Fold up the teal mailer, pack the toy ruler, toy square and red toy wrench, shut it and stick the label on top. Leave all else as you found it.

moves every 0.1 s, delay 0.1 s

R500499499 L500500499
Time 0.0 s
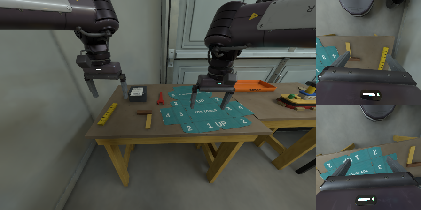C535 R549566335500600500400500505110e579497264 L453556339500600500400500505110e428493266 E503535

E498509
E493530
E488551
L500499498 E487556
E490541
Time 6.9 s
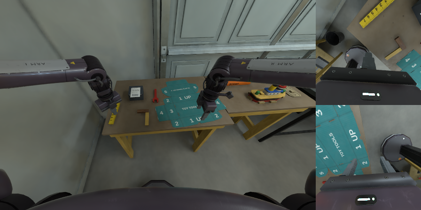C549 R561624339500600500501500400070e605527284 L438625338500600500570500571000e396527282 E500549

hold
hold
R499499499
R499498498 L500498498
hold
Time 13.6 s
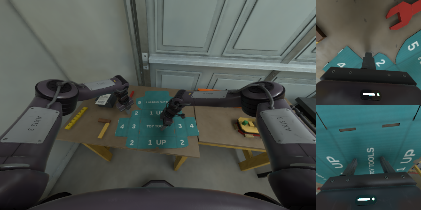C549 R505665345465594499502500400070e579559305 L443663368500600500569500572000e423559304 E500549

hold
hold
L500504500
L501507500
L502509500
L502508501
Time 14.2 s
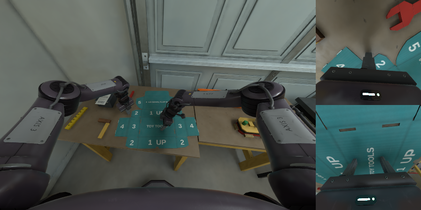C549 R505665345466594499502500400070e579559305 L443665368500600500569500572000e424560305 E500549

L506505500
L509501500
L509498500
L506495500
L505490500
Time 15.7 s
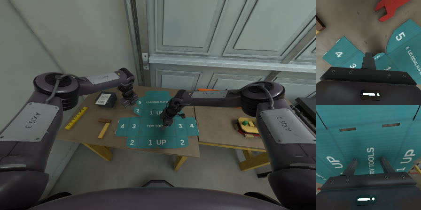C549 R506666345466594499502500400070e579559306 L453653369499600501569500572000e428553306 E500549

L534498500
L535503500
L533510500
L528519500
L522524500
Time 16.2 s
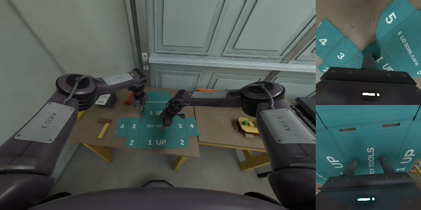C549 R505665345465594499502500400070e579559305 L471654369500600500569500572000e440556307 E500549

L514523499
L507519499
L502511500
L498500499
L492480499
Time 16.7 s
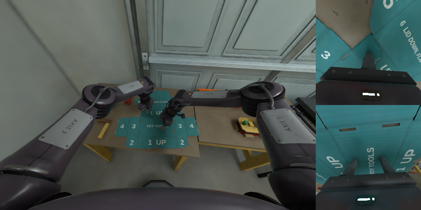C549 R505665345465594499502500400070e579559305 L478664369500600500569500572000e450565306 E500549

L483461499
L473455498e465465502
L467462492
L467480476
L473497461
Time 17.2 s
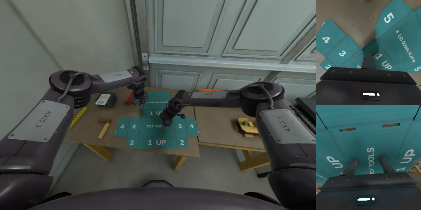C549 R505666345465594499502500400070e578560305 L468648368500600501569500572000e434551307 E500549

L477506453
L479508452
L480509451e461500481
L480510451e465499480
L480510451
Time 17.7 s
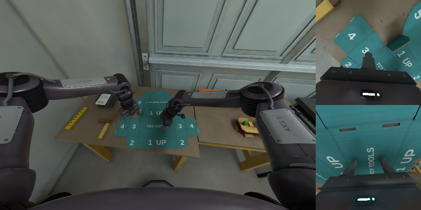C549 R505666345466594499502500400070e579560305 L455649344500600501569499572000e407548297 E500549

L480510452
L480512453
L483516458
L490525471
L497533486e502513502
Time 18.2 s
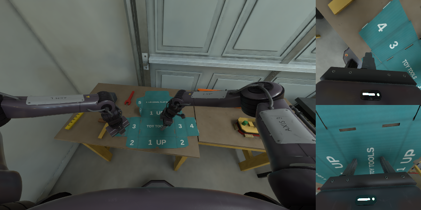C549 R505666345466594499502500400070e579560306 L445656318500600501569499572000e390551284 E500549

L501528495
L503518500
L507508500
L509502500
L508499500
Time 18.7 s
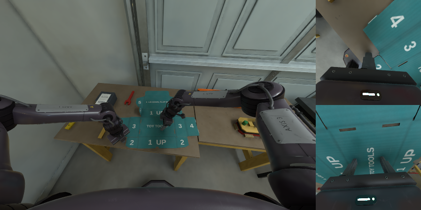C549 R505666345466594499502500400070e579560305 L445667314500600500569500572000e391556286 E500549

L507495500
L504490500
L505487500
L507485500
L508484500
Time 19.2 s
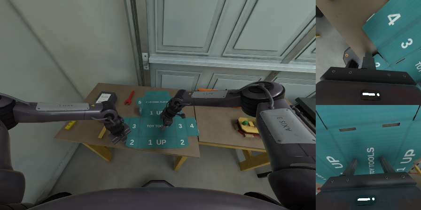C549 R506665345466594499502500400070e579559305 L447664314499600500569500572000e392554286 E500549

L511483500
L513483500
L516485500
L518489500
L521492500
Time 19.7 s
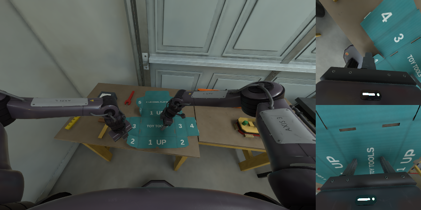C549 R506666345466594499502500400070e579560306 L450656315499600500569500572000e393551287 E500549

L526495500e516498513
L533498501e521498517
L535498501
L535503500
L533511500
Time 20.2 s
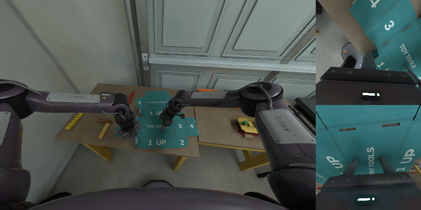C549 R505667345466594499502500400070e578560305 L464653315500600500569500572000e402551295 E500549

L528518500
L523523500
L514523500
L508519500
L502511500
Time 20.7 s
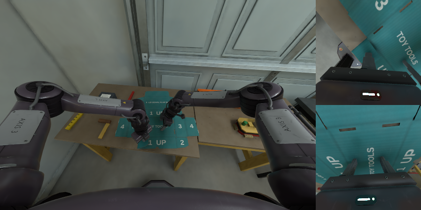C549 R505666345465594499502500400070e578560305 L478663315500600500569500572000e415558302 E500549

L500504500
hold
hold
L493482500e493488498
L486463500e482476494
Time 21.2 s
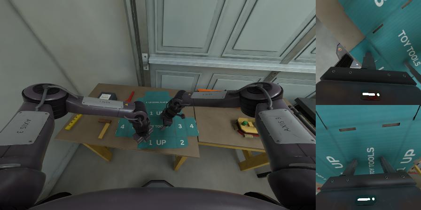C549 R505667345466594499502500400070e578560306 L479665315500600500569500572000e416560302 E500549

L478457500e474474488
L474463499499497500540e474477486
L479474499499491500540
L487485499500486500540
L493493499500484500540
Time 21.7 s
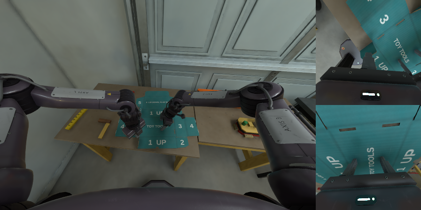C549 R505666345466594499502500400070e579560305 L469647315500600500565500576000e404548296 E500549

L497495501500483500540
L498497500500483500540
L499498499500484500540
L499498499500484500540
L499498500499483500536e503494501
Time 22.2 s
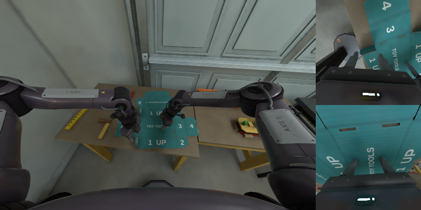C549 R505666345466594499502500400070e578560305 L467644314500600501538499593068e401549294 E500549

L499498500499483500500e503489501
L500498500500484500500
L500498499500484500500
L499500500500484500500
L499510500500490500500
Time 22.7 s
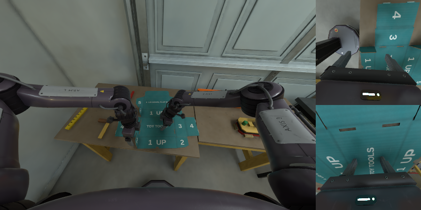C549 R505666345466594499502500400070e578560305 L466642314500600500507500600104e401546294 E500549

L500521500
L500526500
L500526501
L500525501
L500524502
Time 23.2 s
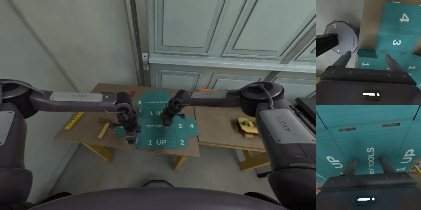C549 R505666345466594499502500400070e579560305 L466653314500600500498500600104e403552295 E500549

L500513507
L500500513
L500489516
L500483515500500500492
L500480516
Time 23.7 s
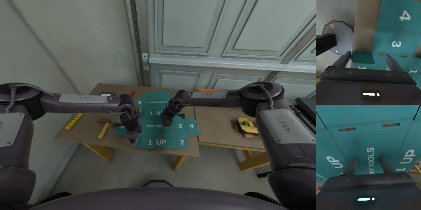C549 R505666345466594499502500400070e579560305 L466657319500600500498500600105e404555296 E500549

L500481518
L500485523
L500488528
L500494531
L499500532
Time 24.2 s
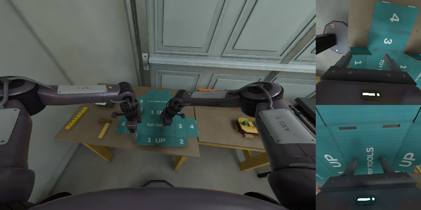C549 R505666346466594500501500400069e578560306 L466648328500600498499502600097e407550298 E500549

L499507532
L499513529
L498519525
L501522520
L519518510e521508508
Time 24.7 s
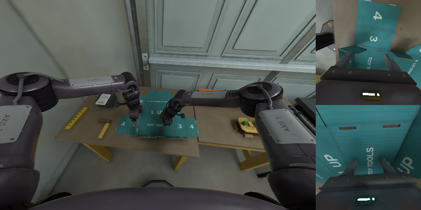C549 R505666346465594500501500400069e578560306 L466646344501600497498503600096e414550302 E500549

L538511499e526505510
L534509479e511505504
L520506462e492503498
L511504454
L510502453
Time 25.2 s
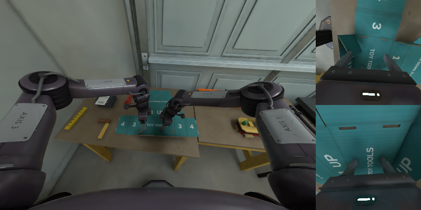C549 R504666345465594500501500400069e578560305 L479649338500600498498502600096e421552304 E500549

L511501453
L511503456
L508512469
L504523483
L502528494
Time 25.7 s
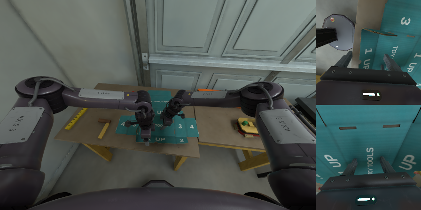C549 R505666345465594500501500400069e578560305 L485652316500600500498500600096e418555303 E500549

L500526500e508510502
L499517507e507504502
L500505512e504502501
L500493513
L499485513
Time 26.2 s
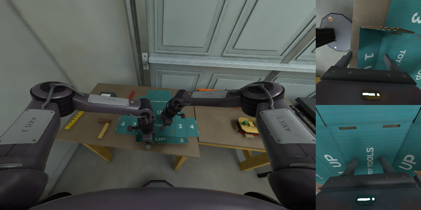C549 R505666345465594500501500400069e579560305 L485662317500600500498500600096e421560303 E500549

L499482515
L499485516
L500490520499500497500
L499497522497499494500
L498508521495499492500
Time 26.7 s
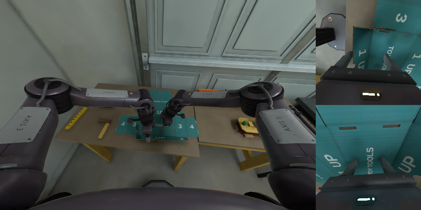C549 R505666346465594500501500400069e578560305 L485655325502600498499502600097e421556304 E500549

L498518516495499491500
L499525511497499492500
L499526506499499494500
L499521502500499496500
L499516500
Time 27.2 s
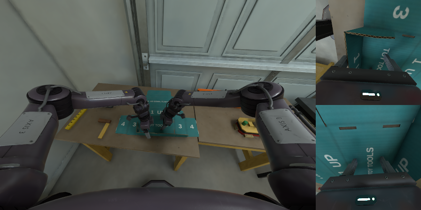C549 R505666345465594500501500400069e578560305 L485663331516598490499511599097e418562302 E500549

L499514499
L499516498
L499516498
hold
L499515498
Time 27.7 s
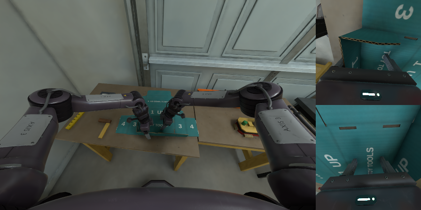C549 R505666347465594500501500400069e578560307 L486666333518598494498506600096e417565303 E500549

hold
R500508496
R501498495
R502487495500499498460
R507474498500501494460
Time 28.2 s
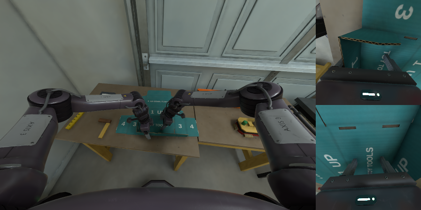C549 R506666345466594499502500400070e579560306 L486666333518598495498505600095e417565302 E500549

R513468496500502489460
R517469493500502485500
R520471491500503483500
R523473486500503484460e495472499
R527477479502502486460e502475496
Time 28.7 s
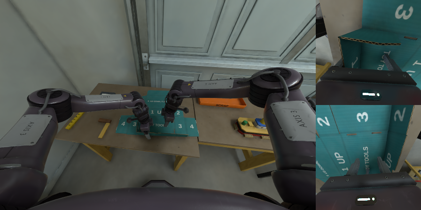C549 R513650342486599501498501400046e578547306 L486666333518598495498505600095e417565302 E500549

R529486470504501491469e518482491
R529495464506501496500
R528499462507500499500
R527500462507500500500
R526503463506500500500
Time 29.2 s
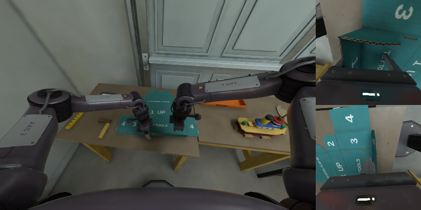C549 R528643325500599511496511401000e590539301 L486666333518598495498505600095e417565302 E500549

R524508467505500499500e524502485
R516522484503500499500e510509495
R507536501501500500500e501520503
R502543509e499534506
R502540511e499532504
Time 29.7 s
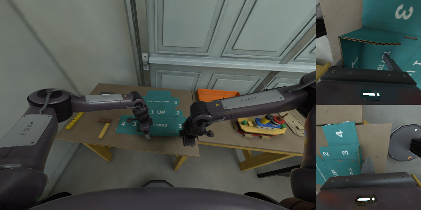C549 R538652313501598519496519402000e599544296 L485666333517598495498505600096e417565303 E500549

R507524519
R510507528
R504497532
R496495533
R484494532
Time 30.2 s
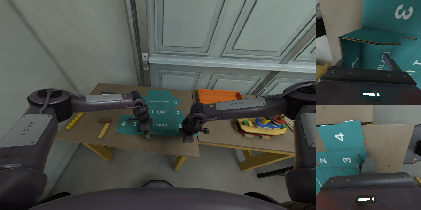C549 R540662324501598519496519402000e599552297 L485666333517598496498505600095e416565303 E500549

R474495527e473499516
R468497517e468500516 Le510505503
R466499508
R467501498
R470503489
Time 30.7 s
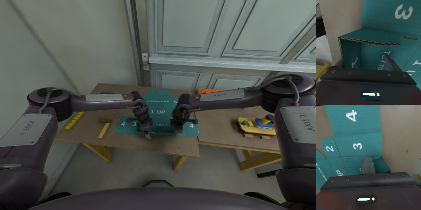C549 R527660336501598519496519402000e586552304 L486666333517598496497505600096e417564302 E500549

R477504483
R484504481
R492502488
R497498495
R505481502e507486498
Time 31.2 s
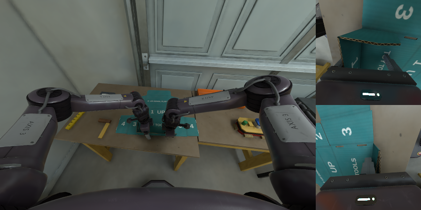C549 R517661329501598520496520402000e578555306 L485666332517598496498504600097e417564302 E500549

R514462509e515473494
R523458516499497500500e524472489
R528466519498493499500
R529484525497488499500
R527501529496484498500
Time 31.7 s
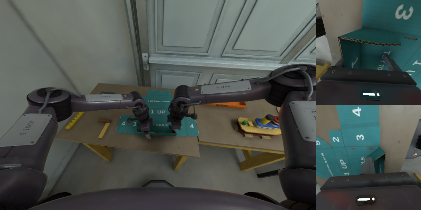C549 R525645335500598518501518402000e588544303 L486666333518598496498505600096e417564303 E500549

R525510531495482498500
R524511531496481498500
R524511530496481499500
R525510531496482499500
R525510531496482498500
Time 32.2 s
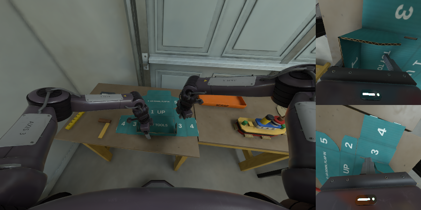C549 R539648350498600510534510406000e589544301 L486666333518598496498505600096e417564302 E500549

R524511531496482498500
R524514531496482498500e479517510
R523517529496483498500e477526511
R515526520498488499500e478528508
R506532511499493499500e480530504
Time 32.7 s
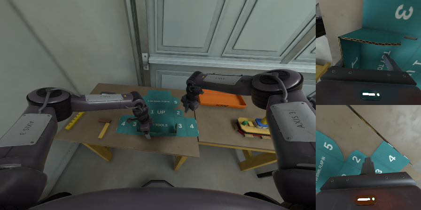C549 R552655367500600501563501423000e579551306 L485666333518598496498505600096e417564302 E500549

R502523504e487521502
Re496509500
R500499502501500500500
hold
R500502500
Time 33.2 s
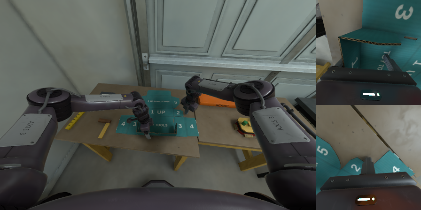C549 R553664370500600500568500427000e574560307 L486666333518598496498505600096e417564302 E500549

R500504501
R500507502
R499508502
R498507502
R494504501
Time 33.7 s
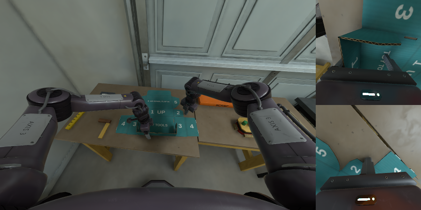C549 R553667370500600500568500427000e573562307 L486666333518598496498505600096e417564302 E500549

R491502501
R493498501
R495494501
R495491500
R494488500
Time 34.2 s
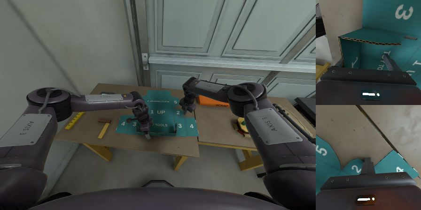C549 R551666371501600500568499427000e571562308 L485666333517598496498505600096e416564302 E500549

R493486500
R491485500
R488484501
R486484501
R484486501
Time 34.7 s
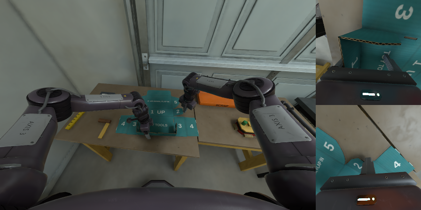C549 R549659371501600500568499426000e572557308 L485666333517598496498505600096e416564302 E500549

R482490501
R480494501
R475496501
R468499501
R466499502
